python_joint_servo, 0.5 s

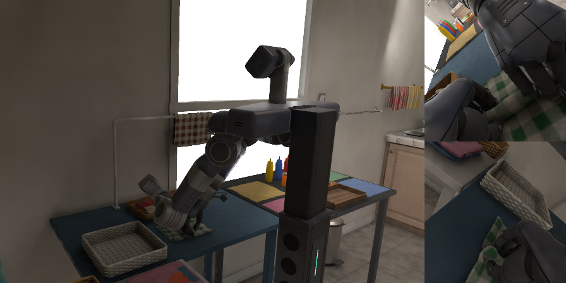R joints 10 76 -129 90 41 -13 39, 347 95 14, 1 7 -100, 15 99 7, 8, tips 16 40 122, 21 62 124, 4 64 125, -13 61 122, -27 63 110. L joints 31 37 -57 66 71 -81 -84, 469 82 13, -1 -8 -100, 14 99 -8, 8, tips 16 -41 121, 21 -62 124, 4 -65 124, -12 -63 122, -27 -65 109. Torso joints 630. Base. Camera -634 997 706, 68 -70 -22, -71 -70 4
right.servo_j([0.166, 1.335, -2.259, 1.578, 0.717, -0.229, 0.672])
right.gripper.move(0.008)
right.move_thumb(0.016, 0.040, 0.122)
right.move_index(0.021, 0.062, 0.124)
right.move_middle(0.004, 0.064, 0.125)
right.move_ring(-0.013, 0.061, 0.122)
right.move_little(-0.027, 0.063, 0.110)
left.servo_j([0.544, 0.646, -0.996, 1.144, 1.247, -1.422, -1.457])
left.gripper.move(0.008)
left.move_thumb(0.016, -0.041, 0.121)
left.move_index(0.021, -0.062, 0.124)
left.move_middle(0.004, -0.065, 0.124)
left.move_ring(-0.012, -0.063, 0.122)
left.move_little(-0.027, -0.065, 0.109)
torso.move(0.630)
base.move(0.000, 0.000, 0.000)

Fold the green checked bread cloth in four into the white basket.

right.servo_j([0.166, 1.336, -2.261, 1.579, 0.719, -0.231, 0.672])
right.gripper.move(0.000)
right.move_thumb(0.017, 0.050, 0.118)
right.move_index(0.020, 0.052, 0.122)
right.move_middle(0.004, 0.057, 0.123)
right.move_ring(-0.013, 0.057, 0.122)
right.move_little(-0.027, 0.059, 0.110)
left.servo_j([0.543, 0.648, -0.996, 1.140, 1.244, -1.422, -1.457])
left.gripper.move(0.000)
left.move_thumb(0.017, -0.049, 0.118)
left.move_index(0.021, -0.056, 0.123)
left.move_middle(0.004, -0.060, 0.123)
left.move_ring(-0.012, -0.059, 0.122)
left.move_little(-0.027, -0.061, 0.109)
